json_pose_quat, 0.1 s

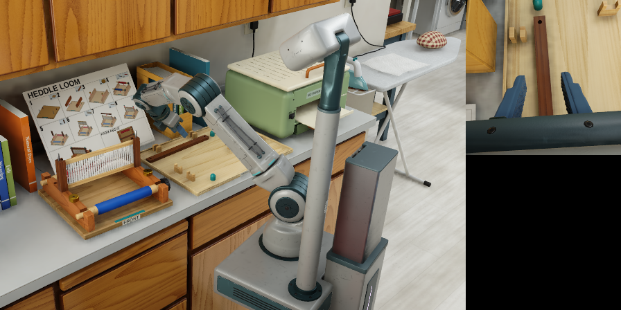R 623 -211 82, -12 -63 -77, -98 18 0, 42. Base. Camera -546 1293 1017, 47 -75 -47, -83 -55 5
{"arm": {"position": [0.623, -0.211, 0.082], "rotation": [0.262, 0.603, -0.722, 0.217], "gripper": 0.042}, "base": [0.000, 0.000, 0.000]}

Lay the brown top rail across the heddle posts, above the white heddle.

{"arm": {"position": [0.625, -0.212, 0.081], "rotation": [0.260, 0.604, -0.721, 0.219]}}
